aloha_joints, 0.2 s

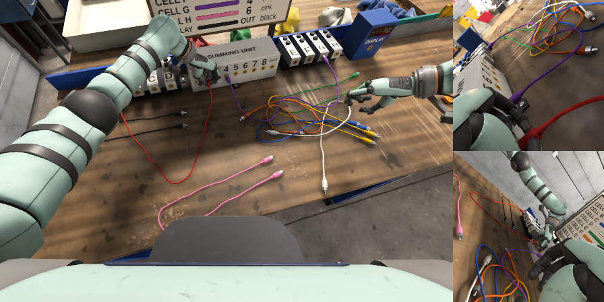R joints 17 65 1 101 139 -90 -31, 431 -322 142, 8 28 -96, 28 91 30, 13, tips 14 21 90, 14 58 92, 5 36 62. L joints 68 20 -36 42 105 -83 -30, 614 60 43, -6 -2 -100, -27 96 0, 2, tips 16 -28 90, 16 -48 92, 5 -37 53. Torso joints 271. Base. Head 0 57. Camera 112 -2 528, 45 0 -89, 0 -100 0
[1.195, 0.345, -0.634, 0.735, 1.829, -1.455, -0.522, 0.03, 0.016, -0.028, 0.090, 0.016, -0.048, 0.092, 0.005, -0.037, 0.053, 0.299, 1.129, 0.010, 1.754, 2.429, -1.568, -0.547, 0.16, 0.014, 0.021, 0.090, 0.014, 0.058, 0.092, 0.005, 0.036, 0.062, 0.271, 0.000, 0.000, 0.000, 0.002, 0.999]

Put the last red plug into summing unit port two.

[1.192, 0.349, -0.634, 0.741, 1.830, -1.458, -0.517, 0.00, 0.017, -0.038, 0.085, 0.018, -0.037, 0.085, 0.005, -0.037, 0.054, 0.296, 1.130, 0.013, 1.757, 2.430, -1.567, -0.547, 0.16, 0.014, 0.021, 0.090, 0.014, 0.058, 0.092, 0.005, 0.036, 0.062, 0.271, 0.000, 0.000, 0.000, 0.002, 0.999]
